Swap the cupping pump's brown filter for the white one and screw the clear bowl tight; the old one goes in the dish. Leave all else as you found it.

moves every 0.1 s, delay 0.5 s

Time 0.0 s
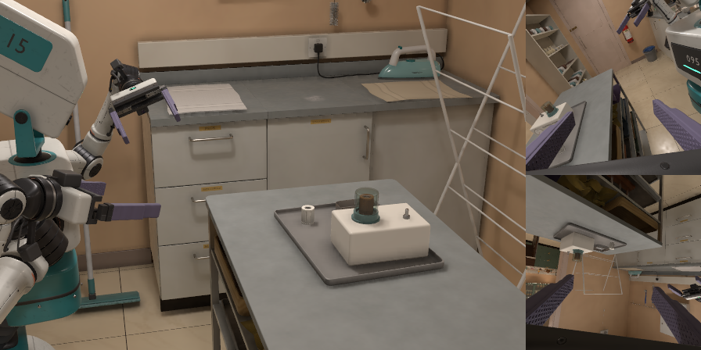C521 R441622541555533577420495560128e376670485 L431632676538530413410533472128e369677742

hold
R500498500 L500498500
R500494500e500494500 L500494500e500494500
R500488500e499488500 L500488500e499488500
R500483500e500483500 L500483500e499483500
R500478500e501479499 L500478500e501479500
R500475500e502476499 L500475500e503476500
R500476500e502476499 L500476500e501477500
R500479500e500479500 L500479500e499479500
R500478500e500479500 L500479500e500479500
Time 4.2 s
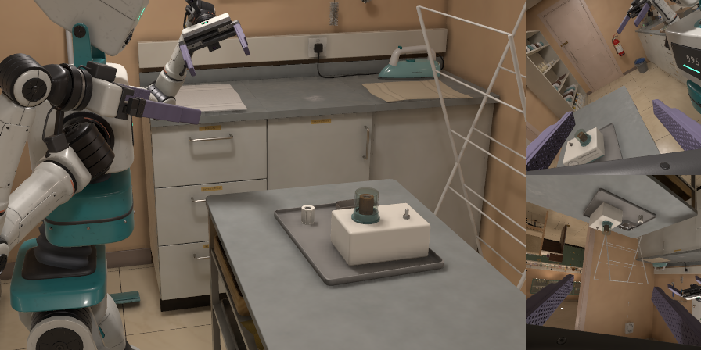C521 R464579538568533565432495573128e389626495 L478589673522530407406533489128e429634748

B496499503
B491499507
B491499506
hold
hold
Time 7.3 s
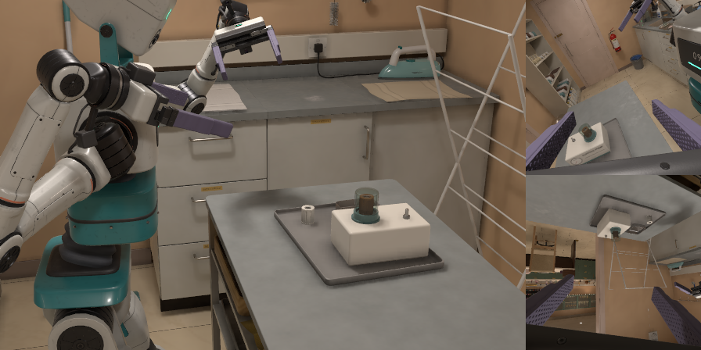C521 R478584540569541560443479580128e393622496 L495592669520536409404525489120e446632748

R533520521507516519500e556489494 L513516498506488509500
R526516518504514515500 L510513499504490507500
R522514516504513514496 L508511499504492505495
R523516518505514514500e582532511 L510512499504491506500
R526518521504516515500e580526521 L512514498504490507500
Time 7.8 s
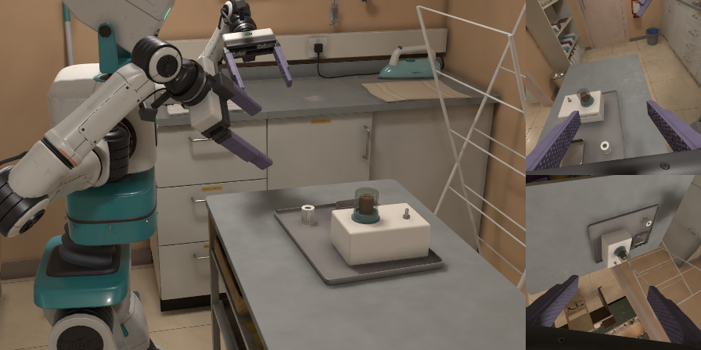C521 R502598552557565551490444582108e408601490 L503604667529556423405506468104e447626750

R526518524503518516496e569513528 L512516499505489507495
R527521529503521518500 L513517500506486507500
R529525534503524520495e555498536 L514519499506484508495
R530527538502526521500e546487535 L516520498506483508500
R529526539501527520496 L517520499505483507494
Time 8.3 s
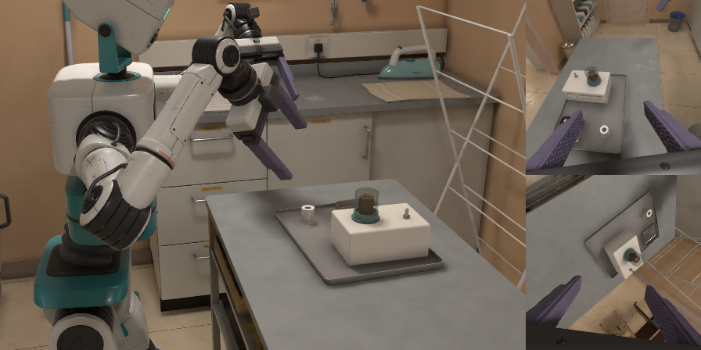C521 R517608562548576543530440574104e446607490 L509612667535567434413496451099e450622749

R527526540500528518500 L515520499505482506500
R527528540499529517496 L515521499506482506495
R528527540498530516500e525474544 L516520499506482505500
R527526539497531515495e520466546 L516519499505481505495
R527523537496530513500e519481555 L515518499505482504500
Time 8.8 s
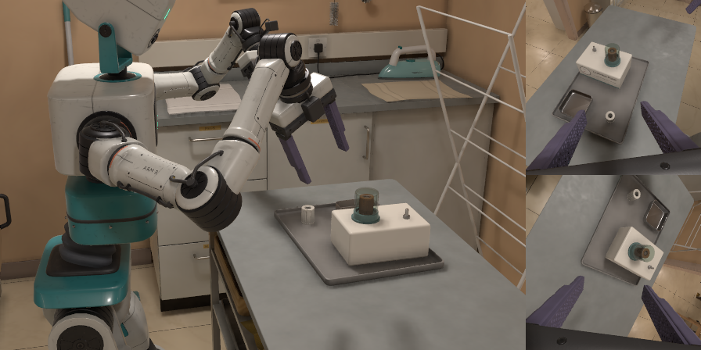C521 R531620578534589530573455551095e479608508 L516621666540577451429492430089e457619745

R526524537495528512500e518493566 L514518499505483503497
R523522533495525510500 L512516499504484502500
R519517527496521507500 L510512499503487501500e509496489
R512511518498514503500 L506507499502492500500e505494494
R505505508500505500497 L502503499e501497499
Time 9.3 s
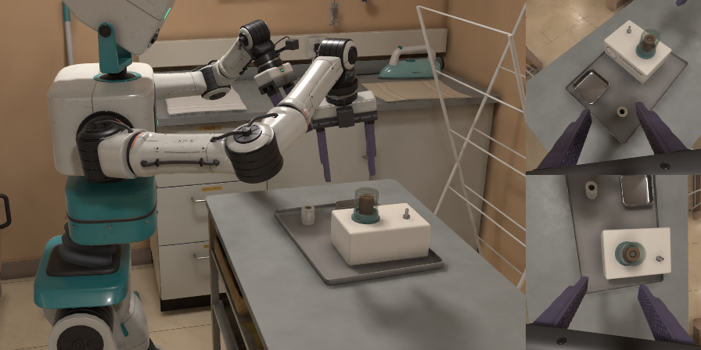C521 R547635602512599510599488497082e497598535 L526633665544587477462495408073e465616737

R502502501501501500497
R501500499501500500497
hold
hold
hold
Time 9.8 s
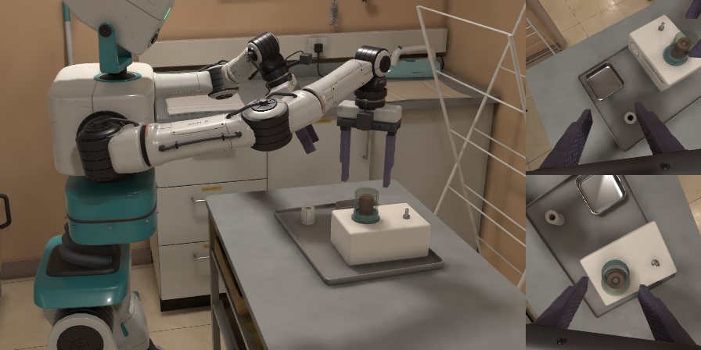C521 R557644615500600499592500461082e502596567 L531640665545589493484500401070e471614730

R501511499
R502522499500500500492
R502528499
R501527500500500500495
R499521500
R500513500
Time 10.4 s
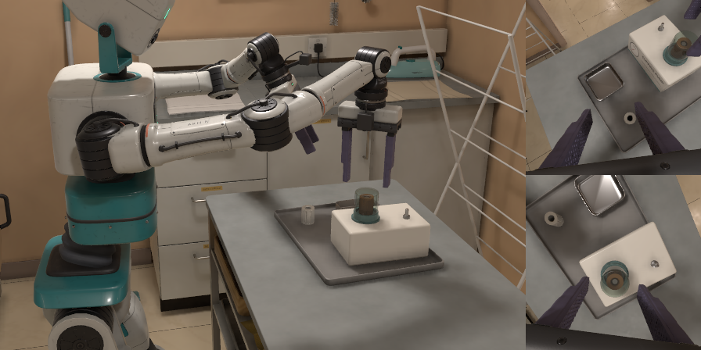C521 R557644615500600500592500461079e503596568 L531640665545589492484500401070e471614730

R500506499
hold
hold
R500499501500500500477
hold
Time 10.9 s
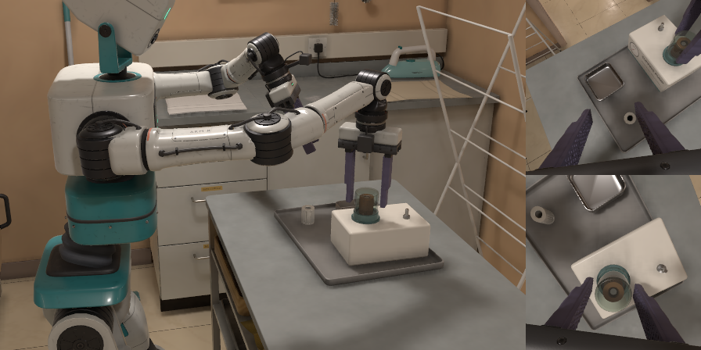C521 R558657615500600500592500461066e503603565 L531640665545589492484500401070e471614730

R500500500
hold
hold
hold
hold
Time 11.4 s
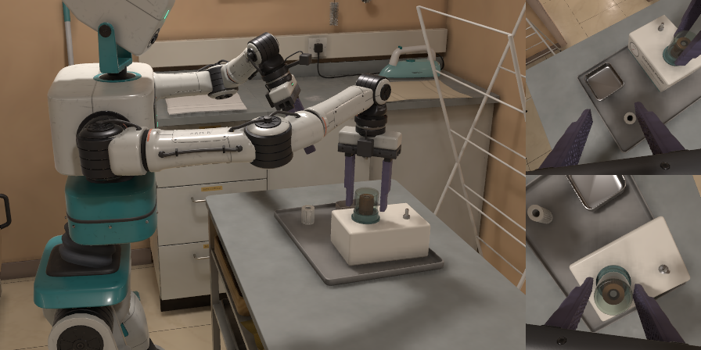C521 R558659615500600500592500461066e503603565 L531640665545589492484500401070e471614730

hold
R500500500500478500500
R500500500500456500500
R500500500500448500500
R500500500500448500500
R500500500500448500500
R500500500500449500500
R500500500500449500500
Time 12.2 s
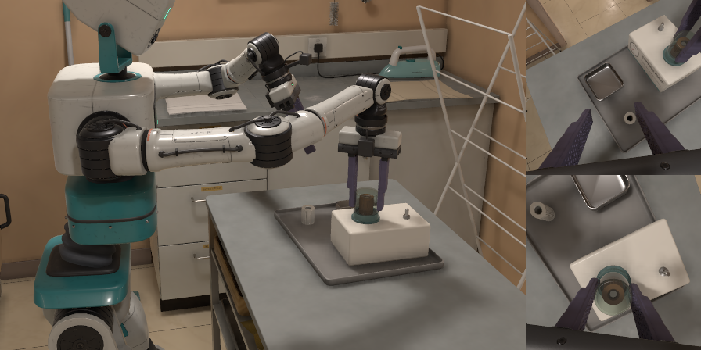C521 R558658615500600500596500473052e503603565 L531640665545589492484500401070e471614730

R500500500500448500500
R500500500500448500500
R501500500500449500500
R501500500500449500500
R501500500500448500500
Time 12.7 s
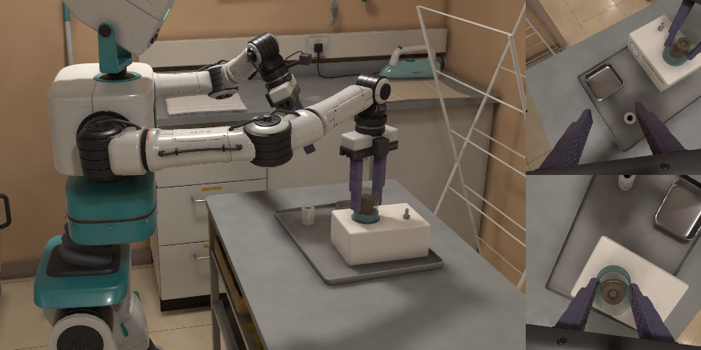C521 R558658615500600500582500557052e503603565 L531640665545589492484500401070e471614730

R501500500500448500500
R501500501500449500500
R500500501500449500500
R500500501500448500500
R500500501500448500500
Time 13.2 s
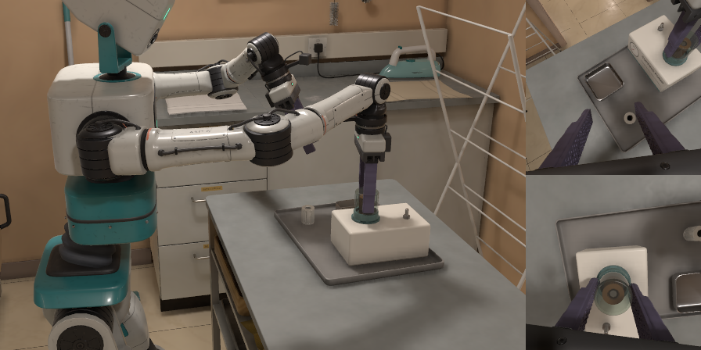C521 R558658615500600500488500599052e503602564 L531640665545589492484500401070e471614730

R500500501500448500500
R500500501500448500500
R500500501500449500500
R500500501500449500500
R500500501500448500500
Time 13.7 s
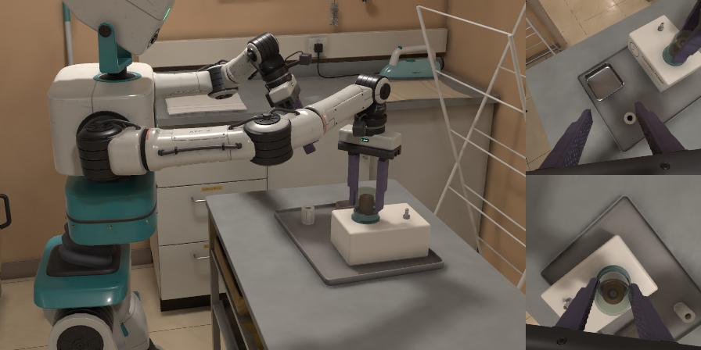C521 R558658615500600500416500554052e503602564 L531640665545589492484500401070e471614730

R499500501500448500500
R499500501500448500500
R499500501500448500500
R499500501500449500500
R499500501500449500500
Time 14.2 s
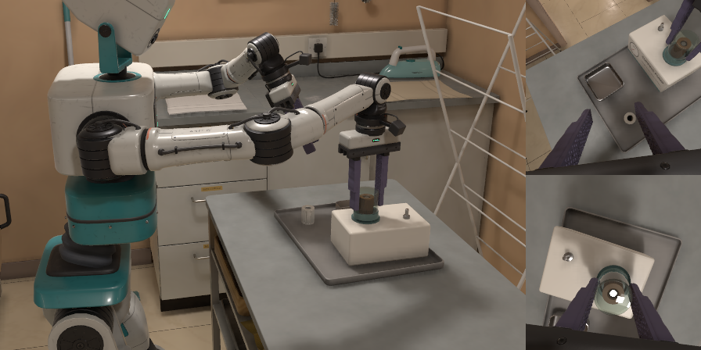C521 R558658615500600500413500451052e503602564 L531640665545589492484500401070e471614730

R499500500500452500500
R499500500500470500500
R499500500500489500500
hold
hold
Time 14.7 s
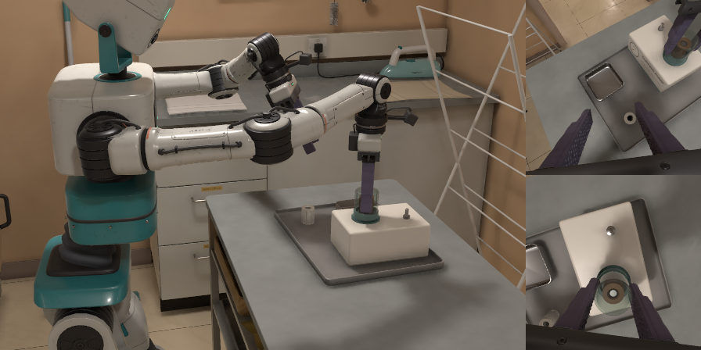C521 R558658615500600500483500401052e503601564 L531640665545589492484500401070e471614730

R499500500500501500510
hold
hold
hold
R500500499500504500500
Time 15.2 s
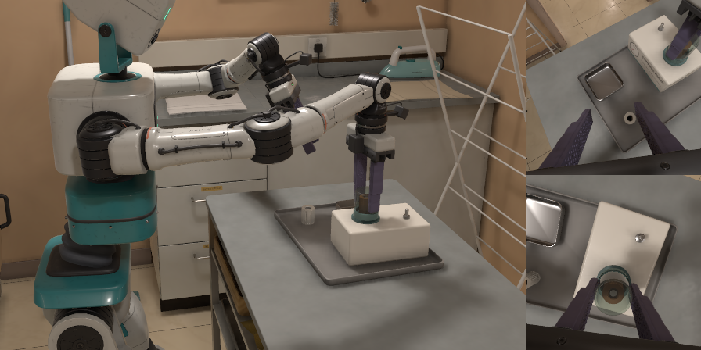C521 R558658615500600500538500408052e503601564 L531640665545589492484500401070e471614730

R501500499500523500500
R501500500500543500500
R500500500500551500500
R500500500500553500500
R500500500500553500500
R500500500500553500500
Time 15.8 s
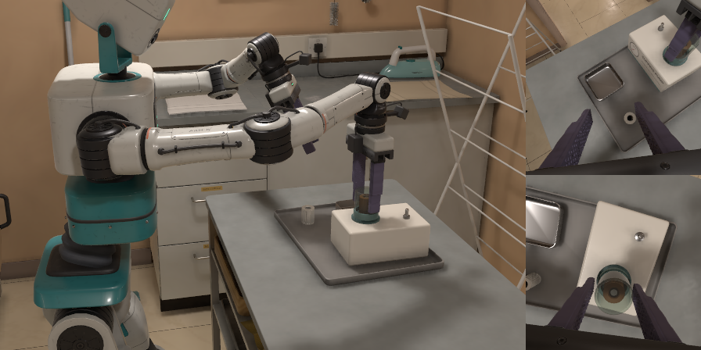C521 R558658615500600500536500407062e503601564 L531640665545589492484500401070e471614730

R500500500500553500500
R500500500500553500500
R500500500500553500500
R500500500500553500500
R500500500500553500500
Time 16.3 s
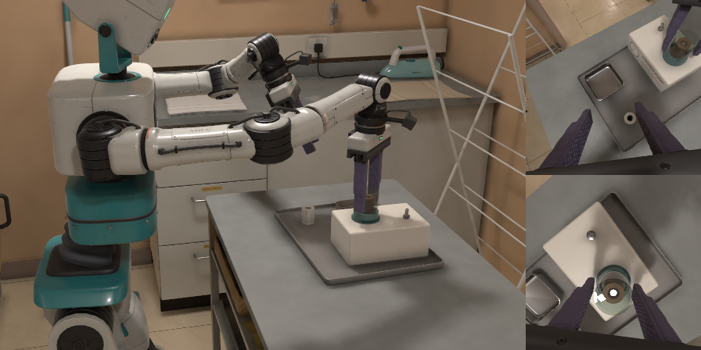C521 R558658615500600500439500421062e503601564 L531640665545589492484500401070e471614730

R500500500500553500500
R500500500500553500500
R500500500500553500500
R500500500500553500500
R500500500500553500500
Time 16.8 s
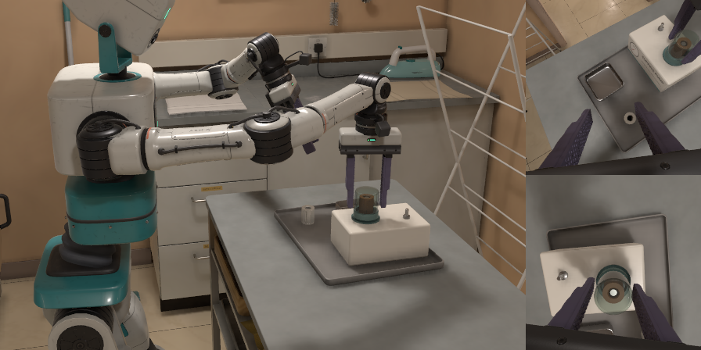C521 R558658615500600500400500509062e503601565 L531640665545589492484500401070e471614730

R500500500500552500500
R500500500500552500500
R500500500500553500500
R500500500500553500500
R500501500500553500500
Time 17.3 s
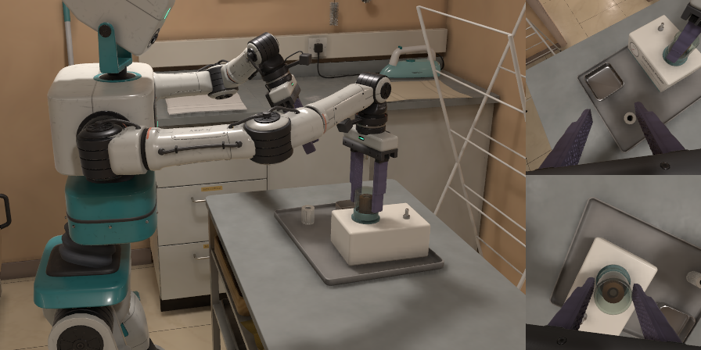C521 R558658615500600500446500584062e503602565 L531640665545589492484500401070e471614730

R500501500500553500500
R500500500500553500500
R500500500500553500500
R500500500500553500500e500505500
R500500500500549500500
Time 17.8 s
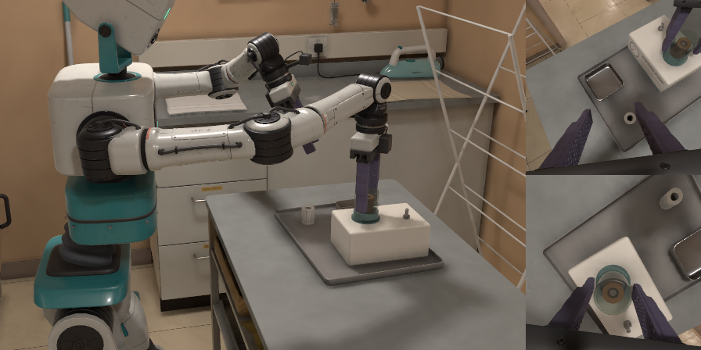C521 R558658615500600500552500586062e503602565 L531640665545589492484500401070e471614730

R499500500499530501500
R500499500500511500500
R500500500500502500500
R500500499500500500481
hold
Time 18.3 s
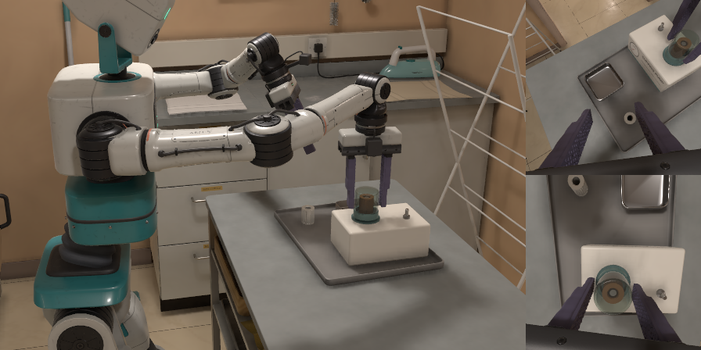C521 R558658615500600500600500502062e503603564 L531640665545589492484500401070e471614730

hold
hold
R500500501500496500500
R500500501500477500500
R500500501500457500500
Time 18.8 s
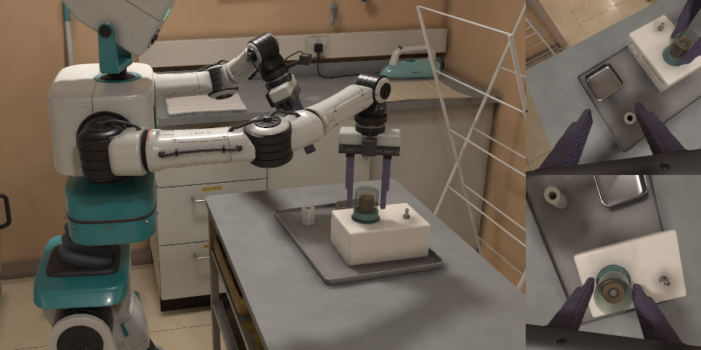C521 R558658615500600500599500484058e503603565 L531640665545589492484500401070e471614730

R500500500500449500500
R500500500500447500500
R500500500500447500500
R500500500500447500500
R500500500500447500500
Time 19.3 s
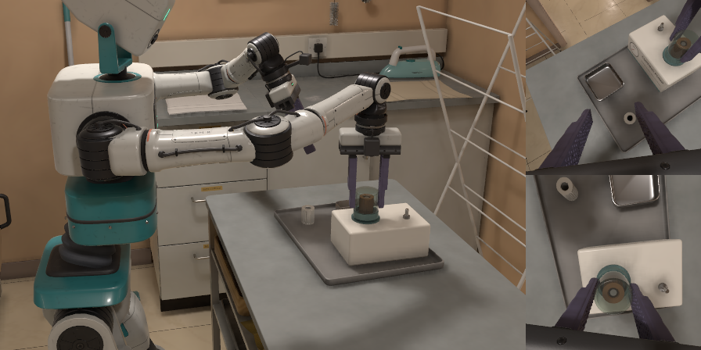C521 R558658615500600500600500508052e503603565 L531640665545589492484500401070e471614730

R500500500500447500500
R500500500500447500500
R499500500500447500500
R499500500500447500500
R500500500500447500500
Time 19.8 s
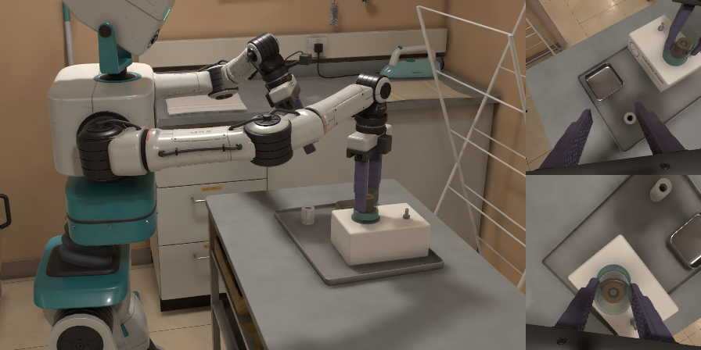C521 R558658615500600500546500589052e503603565 L531640665545589492484500401070e471614730

R500500500500447500500
R500500500500447500500
R500500500500447500500
R500500500500447500500
R500500500500447500500
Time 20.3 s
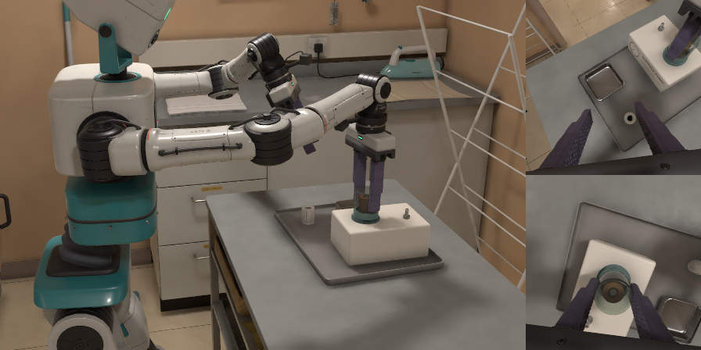C521 R558658615500600500450500586052e503602565 L531640665545589492484500401070e471614730

R500500500500447500500
R500500500500447500500
R500500500500447500500
R500500500500447500500
R500500500500447500500
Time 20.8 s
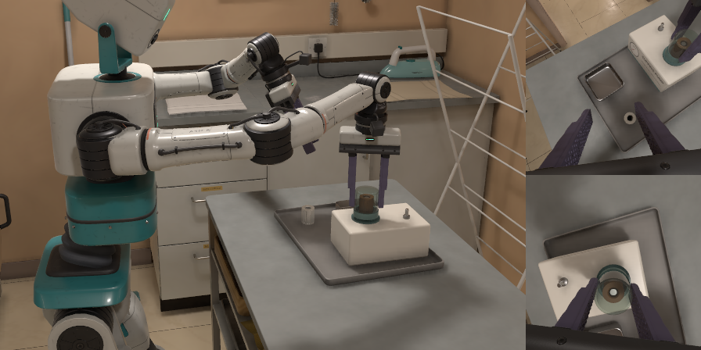C521 R558658615500600500400500503052e503602565 L531640665545589492484500401070e471614730

R500500500500447500500
R500500500500447500500
R500500500500447500500
R500500500500451500500
R500500500500470500500
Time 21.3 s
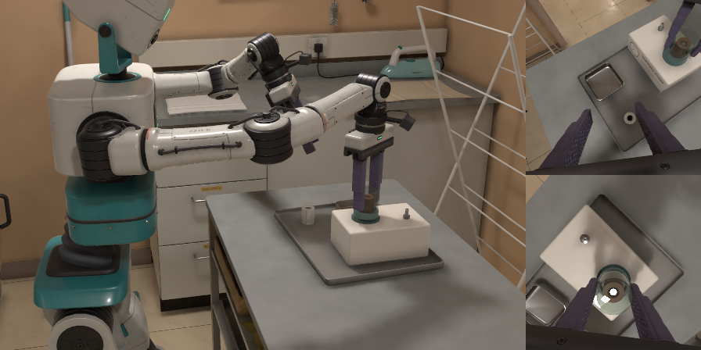C521 R558657615500600500444500417052e503601565 L531640665545589492484500401070e471614730

R500500500500489500500
hold
hold
R500500500500500500510
R500500500500500500509
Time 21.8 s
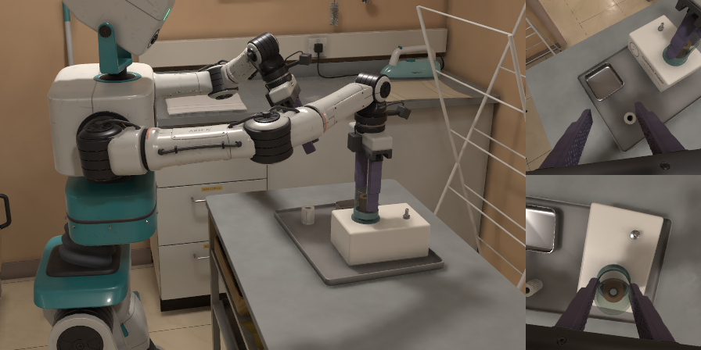C521 R558657615500600500534500406052e503601564 L531640665545589492484500401070e471614730

hold
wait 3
R500500500500504500500
R500500500500523500500
R500500500500542500500
R500500500500551500500
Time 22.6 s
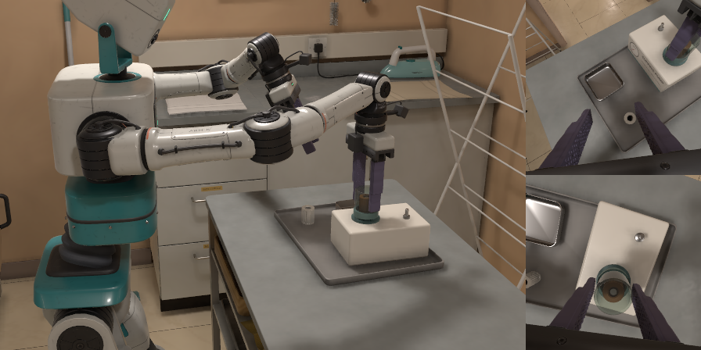C521 R558657615500600500538500407059e503601564 L531640665545589492484500401070e471614730

R500500500500553500500
R500500500500553500500
R500500500500553500500
R500500500500553500500
R500500500500553500500
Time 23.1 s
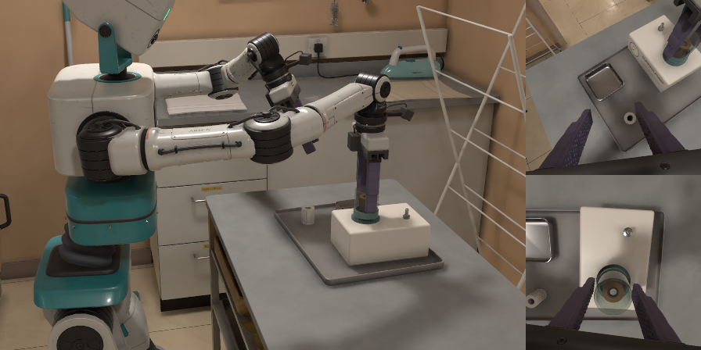C521 R558657615500600500505500400061e503601564 L531640665545589492484500401070e471614730

R500500500500553500500
R500500500500553500500
R500500500500553500500
R500500500500553500500
R500500500500552499500
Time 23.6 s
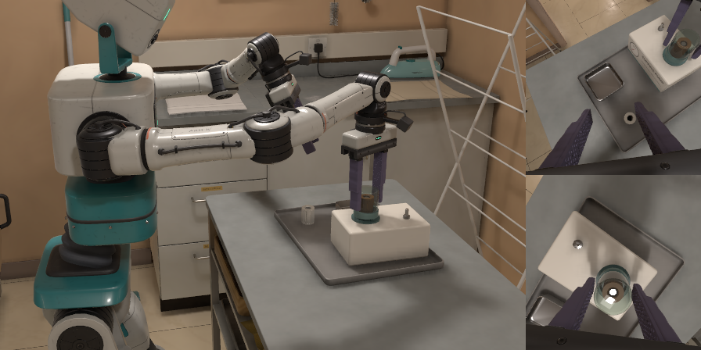C521 R558657615500600500418500443061e503601565 L531640665545589492484500401070e471614730

R500500500500552499500
R500500500500553500500
R500500501500553500500
R500500501500553500500
R500500500500553500500
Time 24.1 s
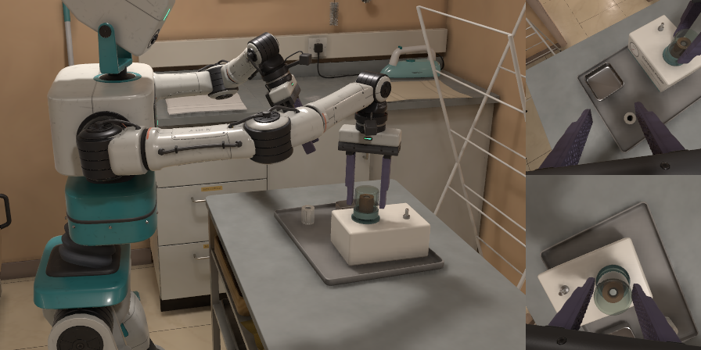C521 R558657615500600500404500529061e503601565 L531640665545589492484500401070e471614730

R500500499500553500500
R500500500500553500500
R500500500500553500500
R500500500500553500500
R500500500500553500500
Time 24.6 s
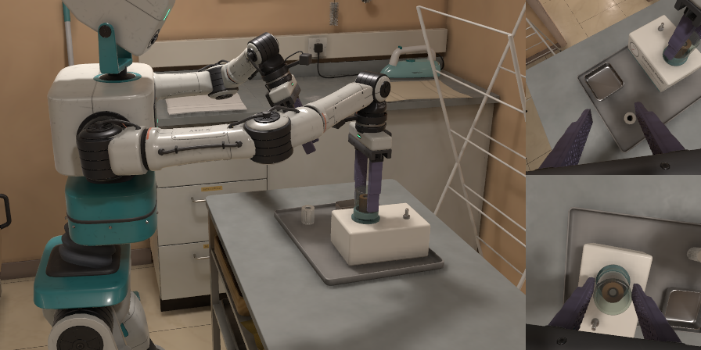C521 R558657615500600500474500596061e503601565 L531640665545589492484500401070e471614730

R500500500500552500500
R500500500500552500500
R500500500500549500500
R500500500500531500500
R500500500500511500500
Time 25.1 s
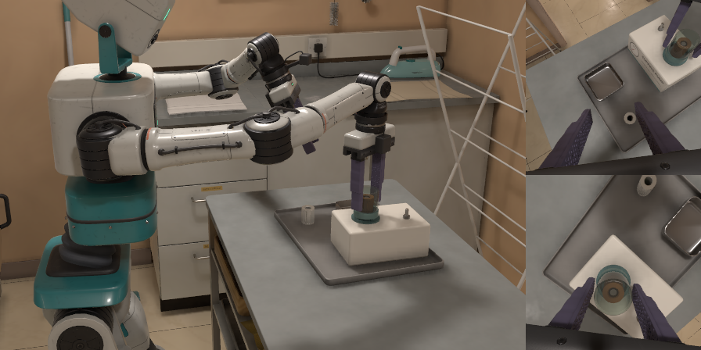C521 R558657615500600500575500566061e503602565 L531640665545589492484500401070e471614730

hold
R500500500500500500482
hold
hold
hold
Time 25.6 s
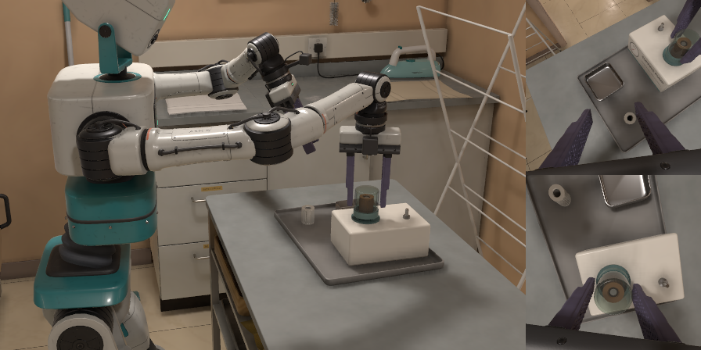C521 R558657615500600500599500489061e503602564 L531640665545589492484500401070e471614730

R500500500500496500500
R500500500500477500500
R500500500500457500500
R500500500500449500500
R500500500500447500500
